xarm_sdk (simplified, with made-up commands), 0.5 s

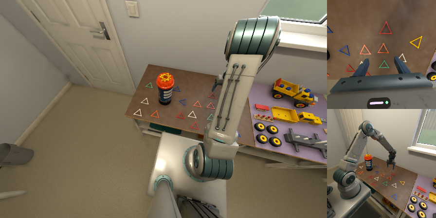R 559 -96 926, -1 0 -100, 11 -99 0, 73. Base. Camera -13 166 1538, 47 12 -87, 24 -97 0
arm.set_servo_cartesian([558.6, -96.4, 925.8, -179.8, 0.6, 6.2])
arm.set_gripper_position(566)
base.move(0.0, 0.0, 0.0)

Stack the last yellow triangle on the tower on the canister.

arm.set_servo_cartesian([574.1, -204.2, 853.5, -180.1, 0.3, 3.4])
